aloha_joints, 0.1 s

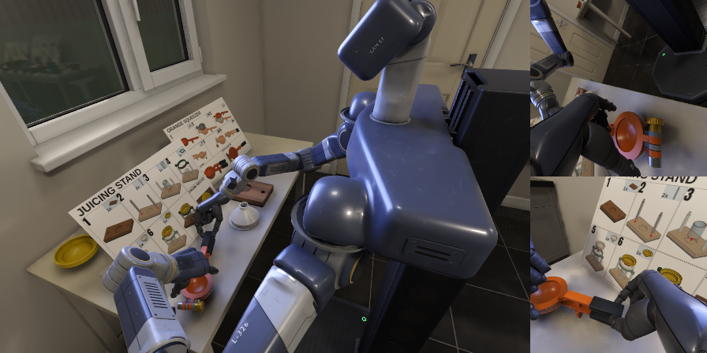R joints 33 50 -80 101 46 -57 50, 464 57 67, -15 49 -86, 94 35 3, 7, tips 13 32 124, 15 63 125, 7 45 62, -10 43 55, -22 42 51. L joints 69 81 -99 97 120 -71 -108, 402 210 61, 27 -17 -95, 52 85 0, 71, tips 15 11 123, 15 -105 124, 6 -43 74, -10 -41 65, -22 -40 58. Torso joints 463. Base. Camera 59 506 671, 34 -75 -57, -92 -39 -3
[1.211, 1.409, -1.722, 1.695, 2.092, -1.244, -1.887, 0.74, 0.015, 0.011, 0.123, 0.015, -0.105, 0.124, 0.006, -0.043, 0.074, -0.010, -0.041, 0.065, -0.022, -0.040, 0.058, 0.580, 0.868, -1.404, 1.770, 0.798, -0.990, 0.876, 0.08, 0.013, 0.032, 0.124, 0.015, 0.063, 0.125, 0.007, 0.045, 0.062, -0.010, 0.043, 0.055, -0.022, 0.042, 0.051, 0.463, 0.000, 0.000, 0.000]

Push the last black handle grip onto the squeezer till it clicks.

[1.243, 1.480, -1.661, 1.760, 2.153, -1.278, -1.834, 0.74, 0.015, 0.012, 0.123, 0.015, -0.105, 0.124, 0.006, -0.043, 0.074, -0.010, -0.040, 0.066, -0.022, -0.040, 0.059, 0.580, 0.868, -1.404, 1.770, 0.799, -0.990, 0.874, 0.00, 0.015, 0.061, 0.111, 0.021, 0.033, 0.111, 0.007, 0.045, 0.062, -0.010, 0.044, 0.055, -0.022, 0.042, 0.051, 0.462, 0.000, 0.000, 0.000]
